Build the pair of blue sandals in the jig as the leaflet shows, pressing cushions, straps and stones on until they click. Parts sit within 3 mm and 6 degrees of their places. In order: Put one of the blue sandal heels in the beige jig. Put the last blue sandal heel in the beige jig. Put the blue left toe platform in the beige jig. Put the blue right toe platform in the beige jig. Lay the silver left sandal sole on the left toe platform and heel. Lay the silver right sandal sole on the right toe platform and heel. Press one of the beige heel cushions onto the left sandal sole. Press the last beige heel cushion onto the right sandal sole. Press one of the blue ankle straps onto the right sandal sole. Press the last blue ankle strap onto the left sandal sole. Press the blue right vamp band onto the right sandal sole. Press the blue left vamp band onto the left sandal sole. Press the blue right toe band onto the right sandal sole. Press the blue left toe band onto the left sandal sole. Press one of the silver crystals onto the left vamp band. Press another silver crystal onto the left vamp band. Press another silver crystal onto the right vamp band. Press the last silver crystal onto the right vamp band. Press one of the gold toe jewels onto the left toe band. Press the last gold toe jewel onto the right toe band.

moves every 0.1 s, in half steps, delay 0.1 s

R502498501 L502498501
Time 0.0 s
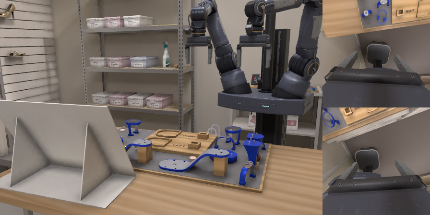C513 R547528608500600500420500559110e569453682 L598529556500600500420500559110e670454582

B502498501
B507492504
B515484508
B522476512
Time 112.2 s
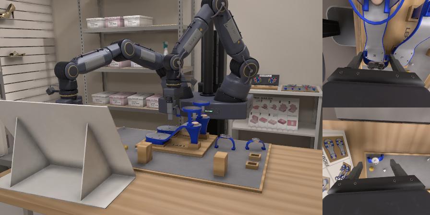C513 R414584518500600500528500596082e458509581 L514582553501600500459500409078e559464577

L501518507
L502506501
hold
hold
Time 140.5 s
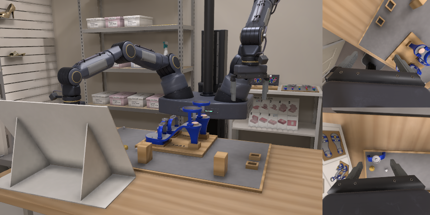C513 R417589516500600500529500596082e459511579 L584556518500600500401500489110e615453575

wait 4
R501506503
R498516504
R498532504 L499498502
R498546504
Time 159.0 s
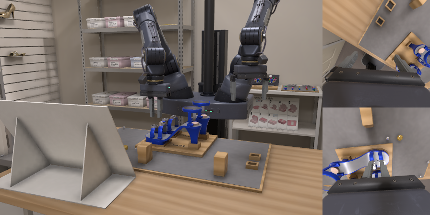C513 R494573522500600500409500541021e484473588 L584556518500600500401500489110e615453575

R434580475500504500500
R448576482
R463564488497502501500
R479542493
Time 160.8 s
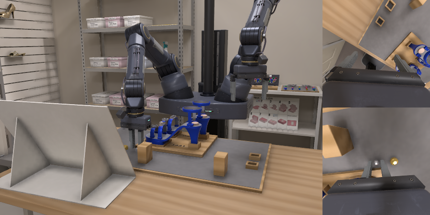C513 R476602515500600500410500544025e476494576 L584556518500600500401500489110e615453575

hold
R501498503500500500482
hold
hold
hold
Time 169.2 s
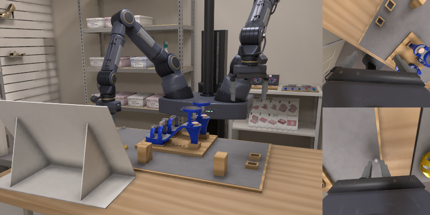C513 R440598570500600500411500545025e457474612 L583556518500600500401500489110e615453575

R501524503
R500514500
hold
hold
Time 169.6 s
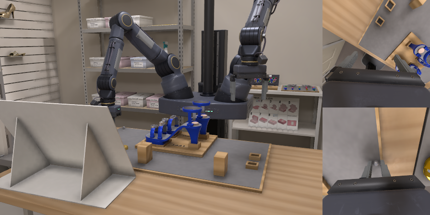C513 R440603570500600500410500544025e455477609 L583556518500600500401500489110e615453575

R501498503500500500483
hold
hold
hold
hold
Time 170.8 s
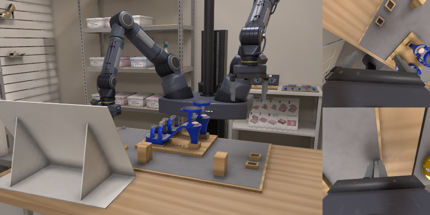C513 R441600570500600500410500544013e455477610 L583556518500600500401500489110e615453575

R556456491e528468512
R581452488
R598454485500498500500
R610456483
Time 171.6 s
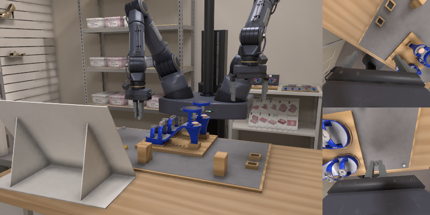C513 R478582563500600500409500543013e473463612 L584556518500600500401500489110e615453575

R616458481
R613460482500498500500
R605466484501498498500
R588476487
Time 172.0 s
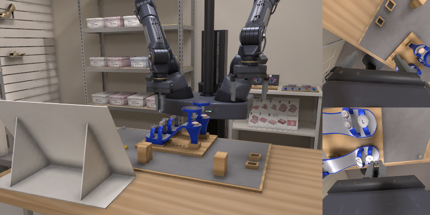C513 R502574559499600500409499541013e484458610 L584556518500600500401500489110e615453575

R565490491498498499500
R541502494498498499500
R522508498
R506510501
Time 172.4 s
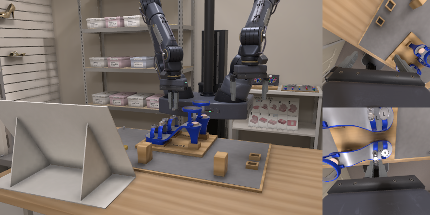C513 R515572557500600500409500540013e490458607 L584556518500600500401500489110e615453575

hold
hold
hold
R499504502
R497508501
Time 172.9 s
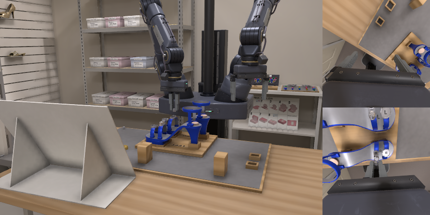C513 R515574557500600500409500540013e491459606 L584556518500600500401500489110e615453575

R496514500
R497518501
R499518502
R499514502
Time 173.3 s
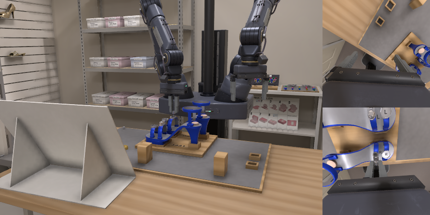C513 R514577557500600500408500540013e491460604 L584556518500600500401500489110e615453575

R498510504
R498508504
R499506502
R499506502
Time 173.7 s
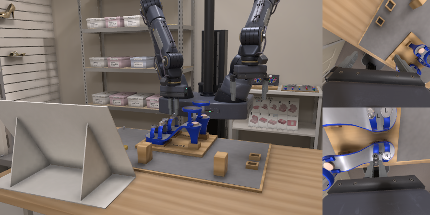C513 R514579556500600500409500540013e491460602 L584556518500600500401500489110e615453575

hold
hold
R498502504
R498500504
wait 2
R500498504502500501514
R500498504502500501508
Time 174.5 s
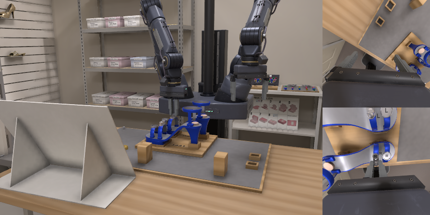C513 R514579556500600500409500540013e491461602 L584556518500600500401500489110e615453575

hold
R499500502
hold
R500498500
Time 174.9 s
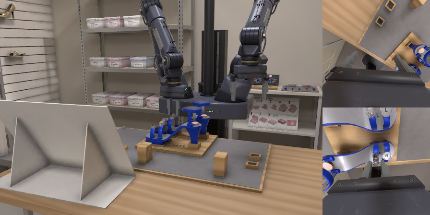C513 R514579557500600501409500540021e491461602 L584556518500600500401500489110e615453575

R500494500
R501488503
R498476504
R497464505
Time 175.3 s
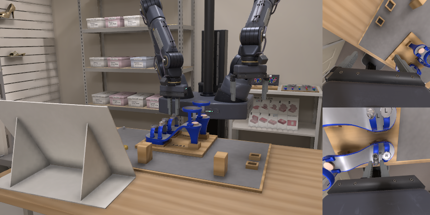C513 R514578557500600501409500540021e491460602 L584556518500600500401500489110e615453575

R486460509500500500504
R470468518
R447488533
R422508545498502499500
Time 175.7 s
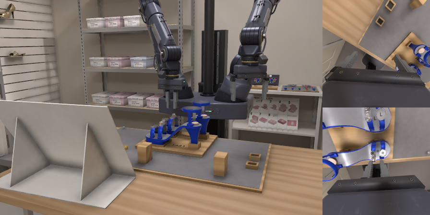C513 R511571558500600501408500540021e489457609 L584556518500600500401500489110e615453575

R407526553
R400536559500502500500
R399540560
R398542562499504502500
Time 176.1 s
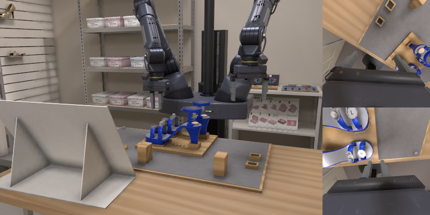C513 R493575569500600500409500541025e481457618 L584556518500600500401500489110e615453575

R399540560
R398540562
R405540557502502501500
R412542553
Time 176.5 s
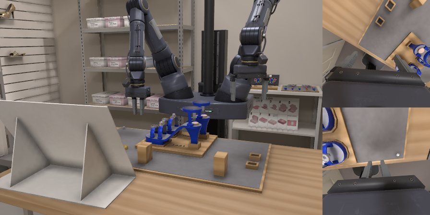C513 R471584582500600500410500543025e473459623 L584556518500600500401500489110e615453575

R427540541500502500500
R450536531
R473528518499502502500
R489518508
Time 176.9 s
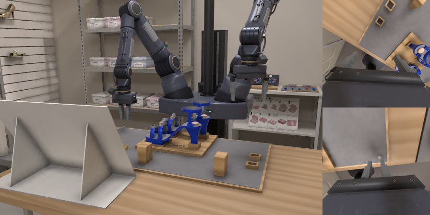C513 R456593591501600500410501544025e464464623 L583556518500600500401500489110e615453575

R498508504
R502502501
hold
hold
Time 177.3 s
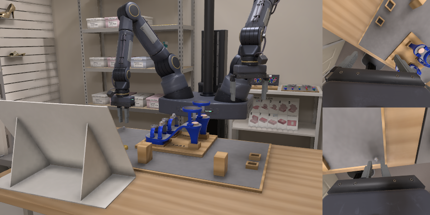C513 R454596592500600500411500545025e463465621 L584556518500600500401500489110e615453575

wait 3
R502498501
hold
hold
R500506500
R500514500
R498524499
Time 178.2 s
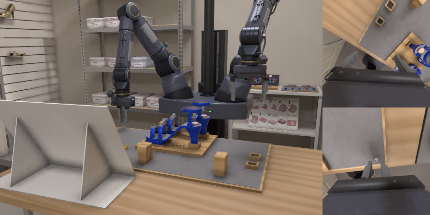C513 R454596591500600500410500545025e463465621 L584556518500600500401500489110e615453575

R498528499
R499522502
R501512503
R502506501
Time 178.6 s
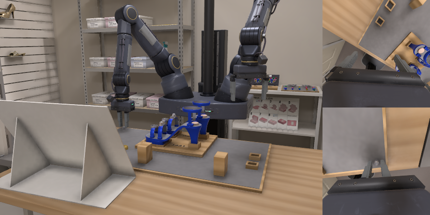C513 R454602591500600500411500545025e461469616 L583556518500600500401500489110e615453575

hold
hold
R501498503500500500482
hold
hold
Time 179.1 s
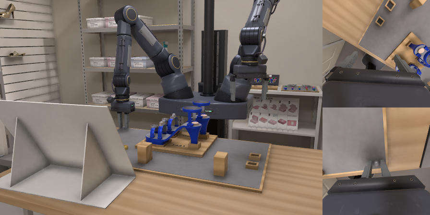C513 R454603591500600500411500545025e460470615 L584556518500600500401500489110e615453575

hold
hold
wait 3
R500490500
R504482497
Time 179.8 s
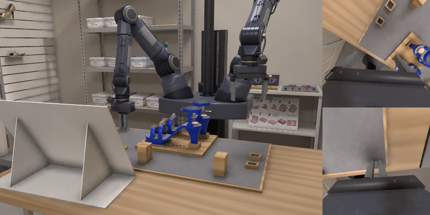C513 R454603591500600500411500545013e460470615 L584556518500600500401500489110e615453575

R518470491e513482518
R534458482500498500500
R557450464
R579448451
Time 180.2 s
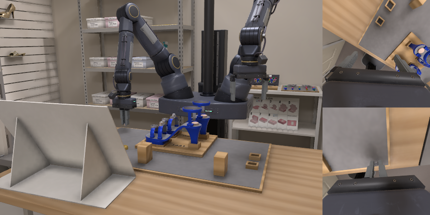C513 R457597589500600500410500544013e464466619 L583556518500600500401500489110e615453575

R594450440500498500500
R600452437
R601454435501498498500
R604452434501496498500
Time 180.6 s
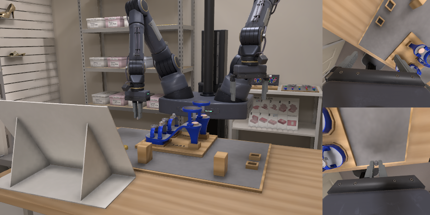C513 R476586577500600500410500543013e475460617 L584556518500600500401500489110e615453575

R603454436
R604454434498498499500
R597460440498498499500
R586468448
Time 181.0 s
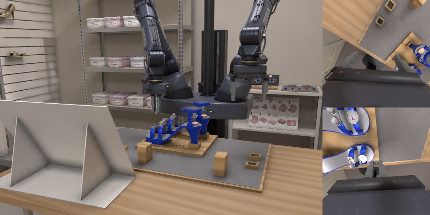C513 R498576562500600500409500541013e484458611 L584556518500600500401500489110e615453575

R563484461
R542498475
R520508488500498500500
R506510497
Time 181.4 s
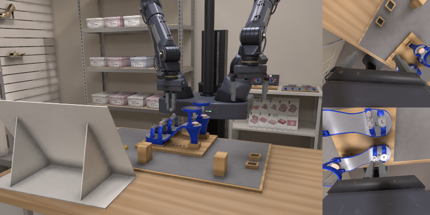C513 R512572553500600500409500541013e491459605 L584556518500600500401500489110e615453575

hold
R499500502498500499500
hold
hold
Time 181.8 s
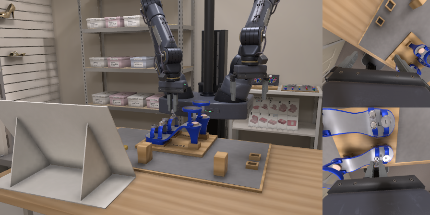C513 R513574552500600500408500540013e491460603 L584556518500600500401500489110e615453575

hold
hold
R498500504
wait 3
R499502502
R499506502
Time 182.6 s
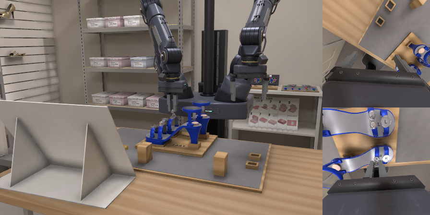C513 R513574552500600500408500540013e491460604 L584556518500600500401500489110e615453575

R496514503
R496518503
R499518502
R499514502
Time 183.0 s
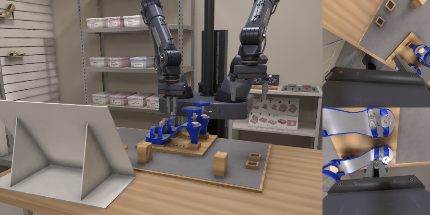C513 R512576552500600500408500540013e491461602 L584556518500600500401500489110e615453575

R499510502
R499508502
R498506504
R498504504
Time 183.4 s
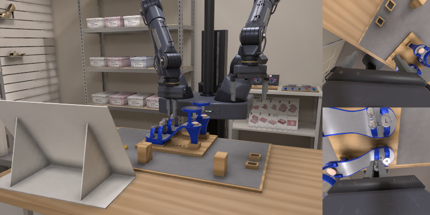C513 R512579552500600500408500540013e492462600 L584556518500600500401500489110e615453575

R500504504
hold
R500502504
R500498504
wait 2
R499500502500500500515
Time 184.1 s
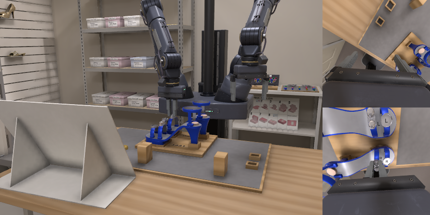C513 R512579552500600500408500540013e492461600 L584556518500600500401500489110e615453575

R499500502500500500508
hold
hold
hold
R501498503
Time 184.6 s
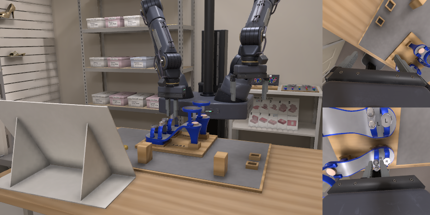C513 R512579552500600500408500540021e492462600 L584556518500600500401500489110e615453575

R501496503
R501490503
R499482502
R496468500
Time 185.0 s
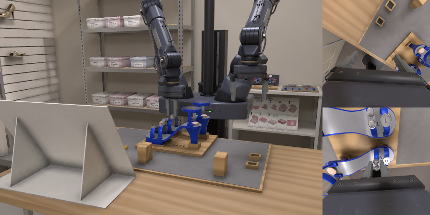C513 R512578552500600500408500540021e492461601 L584556518500600500401500489110e615453575

R489456494500500500513
R470462484
R445476472497502501500
R417500455496502503500e463518490
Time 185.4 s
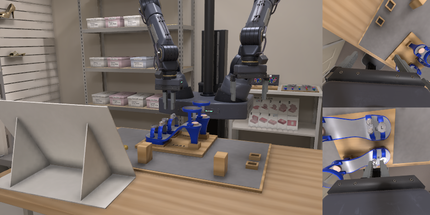C513 R508570550500600500408500540021e490459605 L584556518500600500401500489110e615453575

R400518446496502503500e457530473
R391528441495502502500
R387530439494502503500
R385532438494502503500
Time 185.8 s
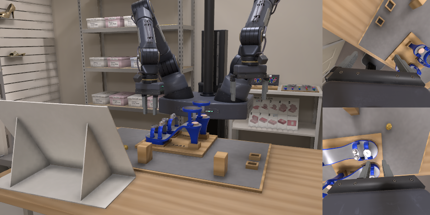C513 R486574538499600496409500542034e481465601 L584556518500600500401500489110e615453575

R385532438494502503500
R387532439494502503500
R386532437494502503500
R385532436494502503500
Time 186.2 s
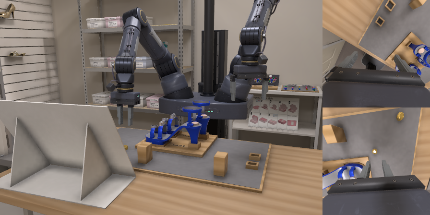C513 R462581524496600493410500543034e472475593 L584556518500600500401500489110e615453575

R388532438494502503500
R393532440494500503500
R404534446494500503500
R429532459495502502500
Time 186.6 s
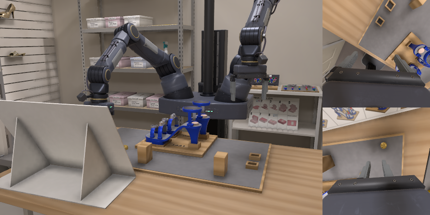C513 R438589512495599490410500544034e464492585 L584556518500600500401500489110e615453575

R453530473
R478522486
R494514495
R501506498
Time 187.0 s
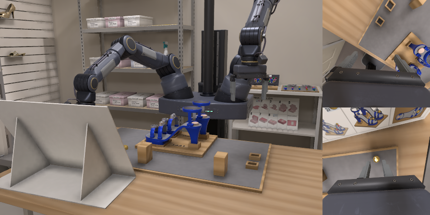C513 R429595507494599488410500545034e460506580 L583556518500600500401500489110e615453575

hold
hold
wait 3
R504498502
R504496502
